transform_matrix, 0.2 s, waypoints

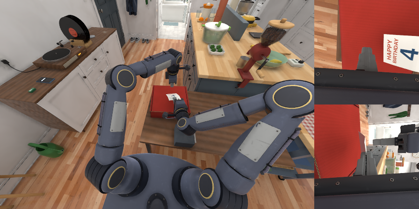R 481 -35 185, 93 25 -28, 27 8 96, 0. L 612 -11 182, 14 -7 -99, -99 -10 -13, 0. Base. Camera 47 11 687, 60 9 -80, 15 -99 0
right matrix: -0.262 0.269 0.927 0.481 0.965 0.077 0.250 -0.035 -0.004 0.960 -0.280 0.185; gripper: 0.000
left matrix: 0.088 -0.987 0.138 0.612 -0.993 -0.098 -0.066 -0.011 0.079 -0.131 -0.988 0.182; gripper: 0.000
base: 0.000 0.000 0.000

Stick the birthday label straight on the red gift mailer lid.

right matrix: -0.182 0.254 0.950 0.491 0.983 0.043 0.176 -0.022 0.004 0.966 -0.258 0.181; gripper: 0.003
left matrix: 0.088 -0.987 0.137 0.612 -0.993 -0.098 -0.066 -0.011 0.078 -0.131 -0.988 0.182; gripper: 0.002
